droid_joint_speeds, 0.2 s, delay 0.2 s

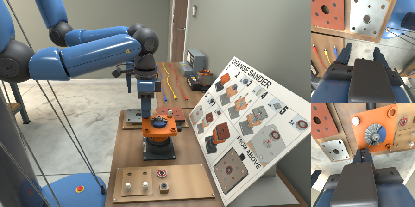R joints -14 6 96 0 -102 17, 460 -122 114, 0 0 -100, -5 -100 0, 12. L joints -19 5 95 0 -100 -73, 445 89 103, -1 0 -100, -100 4 1, 68. Torso joints 831. Base. Camera 424 -671 443, 11 87 -47, 99 -11 2

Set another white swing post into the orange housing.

[0.00, 0.00, 0.01, 0.00, -0.01, 0.00, 0.72, 0.00, 0.00, 0.00, 0.00, 0.00, 0.00, 0.28, 0.000, 0.000, 0.000, 0.00]
